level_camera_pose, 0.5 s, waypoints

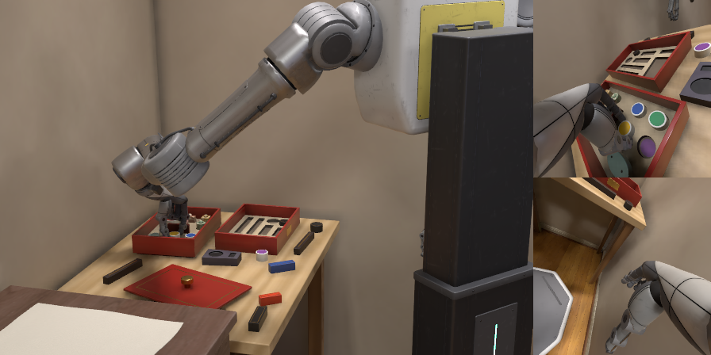R 455 753 1793, 11 99 -8, -76 13 63, 104, tips 9 -10 133, 25 112 135, 7 113 135, -11 113 131. L -253 682 1802, 2 100 2, -65 3 -76, 18, tips 14 -25 134, 17 -70 135, 7 -48 67, -11 -47 60. Base. Camera 1519, -1 29 96, 100 2 0
R614688698511599492424513563104t500500500i500500500m500500500r500500500 L437670700502600502435503424018t500500500i500500500m500500500r500500500 B500500500

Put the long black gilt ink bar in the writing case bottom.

L437661700502600502435503424029t499506500i499489500m500502510r500504508
